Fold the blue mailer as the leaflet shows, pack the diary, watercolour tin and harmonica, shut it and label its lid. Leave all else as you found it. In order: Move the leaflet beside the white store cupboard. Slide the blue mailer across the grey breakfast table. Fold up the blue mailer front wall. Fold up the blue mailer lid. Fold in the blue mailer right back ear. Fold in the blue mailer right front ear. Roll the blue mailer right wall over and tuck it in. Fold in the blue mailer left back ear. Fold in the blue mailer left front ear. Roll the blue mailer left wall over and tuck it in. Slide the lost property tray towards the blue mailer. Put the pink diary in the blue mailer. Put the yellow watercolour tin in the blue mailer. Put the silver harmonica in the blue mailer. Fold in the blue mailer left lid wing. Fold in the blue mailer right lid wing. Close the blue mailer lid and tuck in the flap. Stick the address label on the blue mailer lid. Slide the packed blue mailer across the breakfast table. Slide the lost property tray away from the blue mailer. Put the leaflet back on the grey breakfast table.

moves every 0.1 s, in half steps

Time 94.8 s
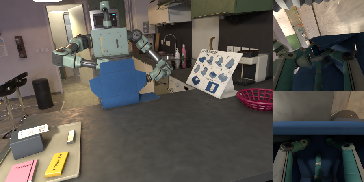C517 R444604550500600501522499598050t500467646i528516647m470517647e376525544 L471589568407533483527592529043t500529647i526485646m474485647e549576644

Rm498501501 L572496493487492497500
L575498507489492496500
Ri505504503 L575498519493492497500
Rm498500502 L568498525498492498500
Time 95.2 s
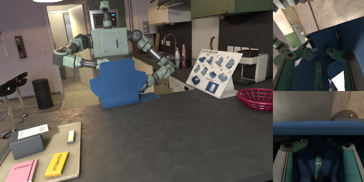C517 R444604550500600500522499598050t500467646i529516646m471517647e376525544 L485589568409533476528593524044t500530647i526485646m474485647e555572650

Rm499500502 L545498519
L520498510500498500500
hold
hold
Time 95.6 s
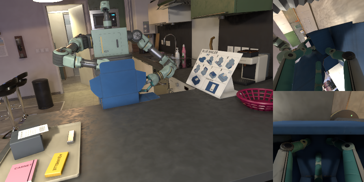C517 R444604550501600501522499598050t500467646i529516647m471517647e376525544 L491589570409533474527593524044t500530647i526485646m474485647e558570655

hold
Rm499500501 L519472531491496496500t500504500i504497500m496498500
L542448563482492492500t500512500i512493500m489493500e532462585
Ri504505502 L556442591475488489500t500515500i514492500m487492500
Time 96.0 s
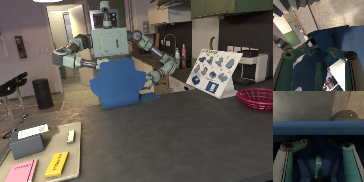C517 R444604550501600501522499598050t500467646i529516647m471517647e376525544 L496584577411534469529594519059t500538647i532481646m468481647e560567661

L553460597473486487500m490494500
Rm500500501 L543498597473482487500e511442641
L534530593473480487500
L516566574475480487500e465486616
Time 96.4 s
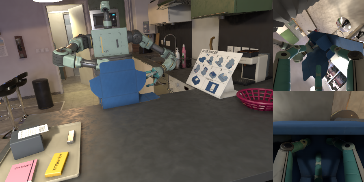C517 R444604550501600500522499598050t500467646i529516647m471517647e376525544 L504584593418534453536593506076t500546647i540477646m461477647e563557687

L502588549477482486500
Ri503506502m500500501 L492586510483486487500
L492566481490490492500
Rm501499500 L497536458495494495500
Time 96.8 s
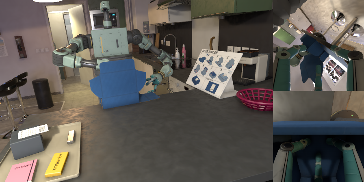C517 R444604550501600500522499598050t500467646i529516646m471517647e376525544 L504598594425534443541591500076t500546647i540477646m460477647e555562697

L502512451497498496500
L500478461493504497500
L496446478487510497500
Rm502498501 L488422492480516500500
